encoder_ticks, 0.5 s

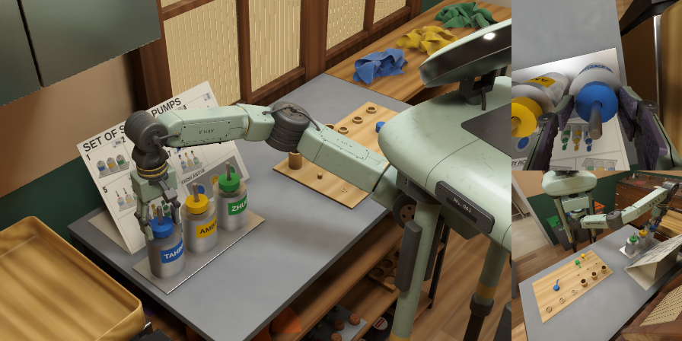R joints -26 107 -78 68 -78 107 -87, 511 523 147, 0 0 -100, -8 100 0, 61. Torso joints 609. Base. Camera -474 836 1042, 69 -40 -60, -51 -86 -3
1755,3266,1159,2819,1161,3266,1054,61,609,0,0,2048

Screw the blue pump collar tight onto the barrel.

1755,3266,1159,2818,1161,3266,1053,47,609,0,0,2048
